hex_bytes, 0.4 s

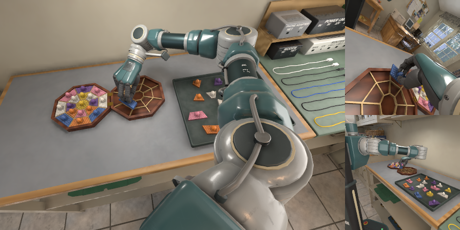R -168 468 379, -19 93 -30, -37 -35 -86, 8, tips 15 36 123, 24 60 125, 5 59 125, -10 43 56, -22 41 51. Base. Head -46 57. Camera 1344, 0 84 54, 100 0 0

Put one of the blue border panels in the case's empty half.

6E68C18887A87ED70BFFF800800800800800800800800800800800800800800800800800800800800
